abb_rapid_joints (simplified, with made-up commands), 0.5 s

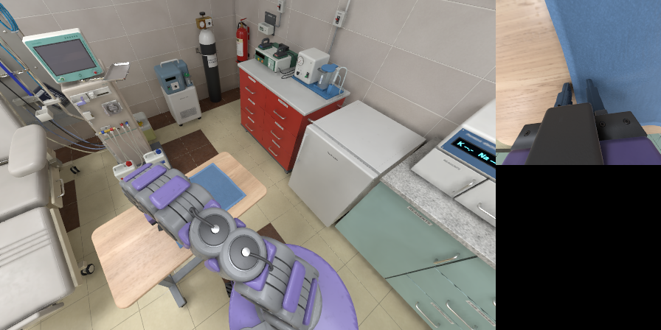R joints -43 24 6 18 -5 12 16, 506 348 865, 0 2 -100, 33 -94 -2, 30. Torso joints 208. Base. Head -22 52. Camera 43 117 1749, 57 -23 -79, -38 -93 0
MoveAbsJ [-42.8,23.8,6.3,17.6,-5.2,12.3,15.7], v10, fine, tool0;
g_MoveTo 30.0;
Set_torso [207.9];
Set_base [0.0,0.0,0.0];
Set_head [-22.1,52.2];

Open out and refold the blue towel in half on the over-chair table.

MoveAbsJ [-42.0,23.8,6.6,17.9,-5.6,12.0,14.8], v30, fine, tool0;
g_MoveTo 10.0;
Set_base [0.0,-0.1,0.0];
